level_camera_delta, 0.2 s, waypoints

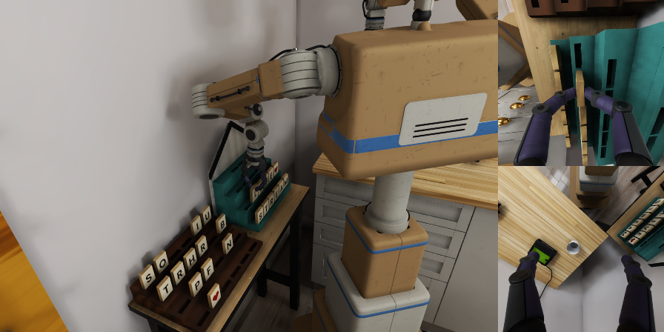R 411 342 1194, 0 100 0, -98 0 -18, 126, tips 0 -74 146, 0 74 147. L -25 709 1034, -9 100 4, -88 -10 47, 7, tips 0 11 145, 0 -12 146. Base. Camera 1646, -3 51 86, 100 6 0

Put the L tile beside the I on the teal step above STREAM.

R500500500500500500500 L501506500500500500493t500490496i500515493 B500500500
